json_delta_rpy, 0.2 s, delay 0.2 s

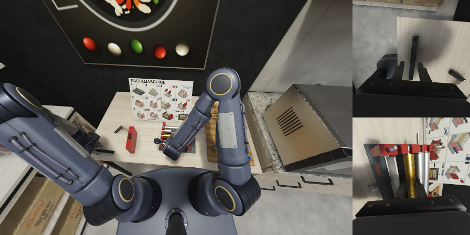R 359 -19 941, 64 -9 -77, 76 -11 64, 24. L 323 452 896, 0 0 -100, 99 -16 0, 36. Base. Head -3 55. Camera 45 -3 1595, 57 -4 -82, -6 -100 0

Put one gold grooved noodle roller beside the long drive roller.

{"right": {"grip": 0.36}}
